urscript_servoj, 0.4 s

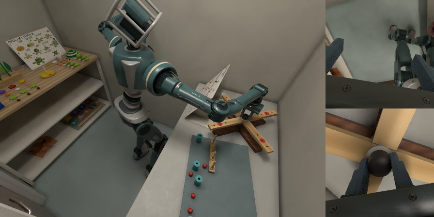R joints 56 70 -54 71 -101 90 167, 455 -549 118, 0 1 -100, -18 98 0, 33. L joints 150 85 -114 125 -65 115 -136, 284 362 351, 1 0 -100, -1 -100 0, 110. Torso joints 432. Base. Camera -358 -762 865, 43 56 -71, 79 -61 0
servoj([0.9852, 1.2302, -0.9507, 1.2407, -1.7609, 1.5644, 2.9129]) # right
rq_move(178) # right
servoj([2.6159, 1.4817, -1.9967, 2.1776, -1.1306, 2.0140, -2.3741]) # left
rq_move(0) # left
set_torso([0.432])
set_base([0.000, 0.000, 0.0000])

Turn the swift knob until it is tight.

servoj([0.9866, 1.2332, -0.9538, 1.2386, -1.7500, 1.5631, 2.6663]) # right
rq_move(143) # right
set_base([0.000, 0.000, 0.0003])
